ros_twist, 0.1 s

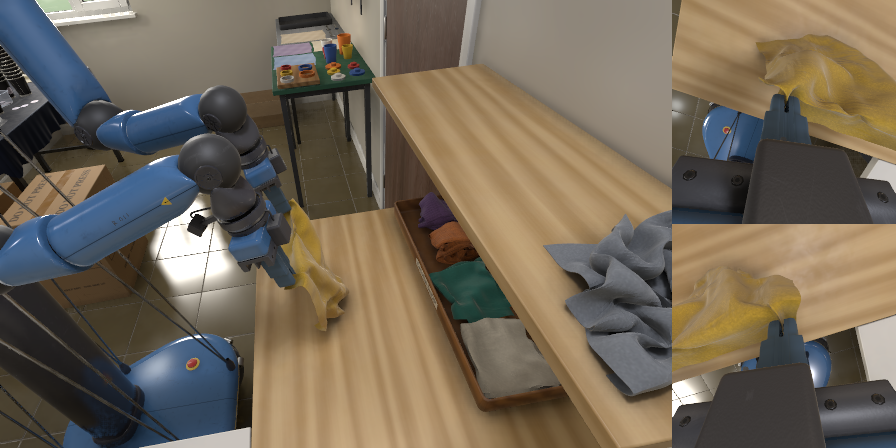R 527 -186 225, 26 -4 -97, -15 -99 0, 2. L 527 8 225, 26 5 -96, 20 -98 0, 2. Base. Camera 590 -596 668, 5 76 -65, 99 -13 -8

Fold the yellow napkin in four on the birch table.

right_twist: {linear: {x: -0.054, y: 0.013, z: 0.139}, angular: {x: -0.04, y: -0.20, z: -0.04}}
right_gripper: {position: 0.004}
left_twist: {linear: {x: -0.054, y: 0.016, z: 0.137}, angular: {x: 0.03, y: -0.20, z: -0.03}}
left_gripper: {position: 0.000}
cmd_vel: {linear: {x: 0.000, y: 0.000}, angular: {z: 0.00}}
